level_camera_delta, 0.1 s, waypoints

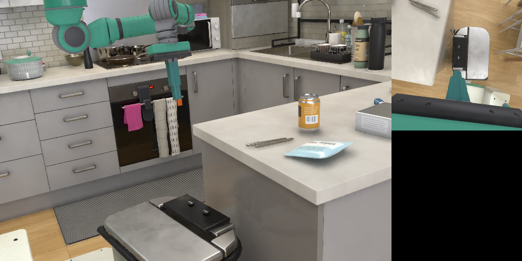R -83 294 1270, 8 98 -20, -86 -3 -51, 0. Camera 1341, -2 31 95, 100 8 0

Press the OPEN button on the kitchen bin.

R499573479487501491501
